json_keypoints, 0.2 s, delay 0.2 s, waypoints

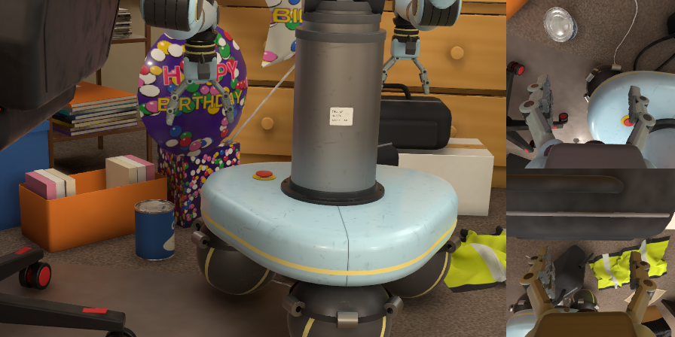R 628 -242 331, 0 0 -100, 0 -100 0, 104. L 214 264 337, 6 0 -100, 9 -100 0, 104. Camera -1488 171 725, 96 -1 -28, -1 -100 2
{"right": {"points": [628.2, -241.8, 451.4, 628.2, -179.7, 331.4, 628.2, -303.7, 331.3]}, "left": {"points": [207.4, 264.1, 456.6, 220.1, 202.4, 337.1, 208.5, 325.9, 336.5]}}

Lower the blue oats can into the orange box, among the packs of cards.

{"right": {"points": [628.3, -241.5, 451.6, 628.3, -179.4, 331.6, 628.3, -303.4, 331.6]}, "left": {"points": [238.8, 294.5, 367.1, 280.0, 241.6, 249.9, 242.6, 359.8, 249.0]}}
